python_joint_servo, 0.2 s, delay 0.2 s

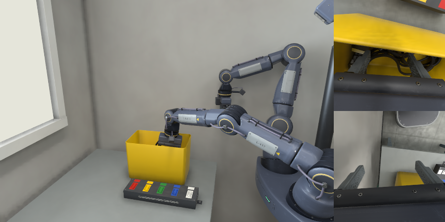R joints 15 -11 2 117 -20 71 -8, 290 -339 275, 0 0 -100, 0 100 0, 110. L joints -39 84 0 29 -18 72 -49, 577 -213 111, 13 -7 -99, 99 -6 14, 80. Torso joints 584. Camera 528 878 673, 5 -96 -28, -100 -5 -1
right.servo_j([0.267, -0.199, 0.029, 2.034, -0.353, 1.241, -0.135])
right.gripper.move(0.110)
left.servo_j([-0.678, 1.474, 0.001, 0.498, -0.319, 1.255, -0.864])
left.gripper.move(0.080)
torso.move(0.584)

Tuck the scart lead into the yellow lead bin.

left.servo_j([-0.711, 1.354, 0.011, 0.452, -0.311, 1.365, -0.878])
